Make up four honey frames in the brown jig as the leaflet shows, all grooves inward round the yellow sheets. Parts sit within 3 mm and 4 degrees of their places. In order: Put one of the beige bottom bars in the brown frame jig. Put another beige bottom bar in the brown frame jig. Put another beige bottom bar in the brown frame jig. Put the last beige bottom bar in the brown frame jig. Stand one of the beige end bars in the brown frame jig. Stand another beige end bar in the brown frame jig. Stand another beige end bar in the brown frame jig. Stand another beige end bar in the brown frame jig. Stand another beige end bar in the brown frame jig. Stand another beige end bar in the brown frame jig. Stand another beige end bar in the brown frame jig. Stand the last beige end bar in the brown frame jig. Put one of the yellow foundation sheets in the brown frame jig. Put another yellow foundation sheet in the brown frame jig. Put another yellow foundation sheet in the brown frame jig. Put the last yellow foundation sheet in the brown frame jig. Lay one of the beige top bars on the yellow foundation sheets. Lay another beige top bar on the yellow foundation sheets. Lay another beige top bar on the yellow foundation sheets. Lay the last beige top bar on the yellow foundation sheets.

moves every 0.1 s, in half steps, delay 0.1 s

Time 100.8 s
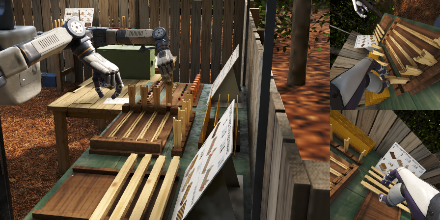C517 R453588565500600500598500481028t515525624i524568626m506568625r490540566l479539559e382558503 L504611707533594491518503598004t515465624i523446626m506445625r490460560l479461554e418567754

L500532500
L499538503
L500540500
L500532500
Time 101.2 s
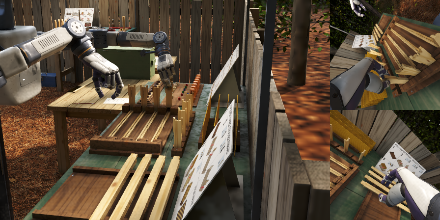C517 R453588565500600500598500481028t515525624i524568626m506568625r490540566l479539559e382558503 L504619707533594491518503598004t515465624i523446626m506445625r490460560l479461554e418570754

L500520500
hold
L500500500
hold
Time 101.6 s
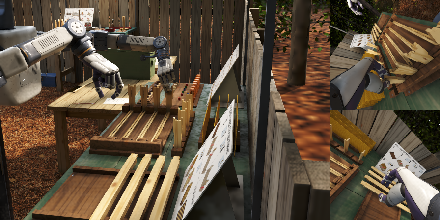C517 R453588565500600500598500481028t515525624i524568626m506568625r490540566l479539559e382558503 L504621707533594491518503598004t515465624i523446626m506445625r490460560l479461554e418571754

hold
Lt501489497i499506498m500505498
L500502500t501500500i500501500m500501500
L500500500t500502500i500498500m500498500
L500498500t500504500i500496500m500496500
L500490500t500509500i500486500m500488500r500500501l500500501
L500476500t500512500i500485499m500487500r500500502l500500503
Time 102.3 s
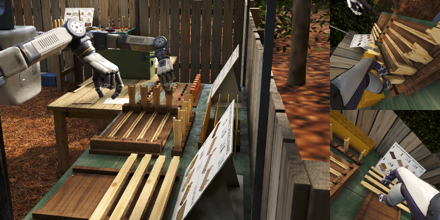C517 R453588565500600500598500481028t515525624i524568626m506568625r490540566l479539559e382558503 L504621707533594491518503598011t515468624i523443626m507442626r490460560l479461554e418571754

L502456499t500506500i500490499
L509442491m500496500r500500502l500500503e511474494
L533450468502502499500r500500502l500499503
L558466443t500499500r500500502l500500502
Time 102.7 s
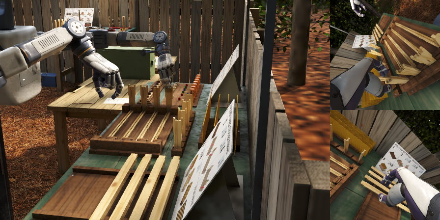C517 R453588565500600500598500481028t515525624i524568626m506568625r490540566l479539559e382558503 L505612706533594491518503598030t515476624i523431625m507431626r490460563l479462557e421567752

L573490429503500501500r500500502
L576506427504500498500l500500501
L566516437504500498500r500499501
L554520448r500499501
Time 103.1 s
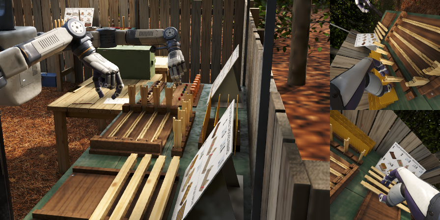C517 R453588565500600500598500481028t515525624i524568626m506568625r490540566l479539559e382558503 L520610692534594492519501598030t515476624i523431625m507431626r490460565l479461559e435567735

L536518465
L523516476
hold
L504504498502500499500
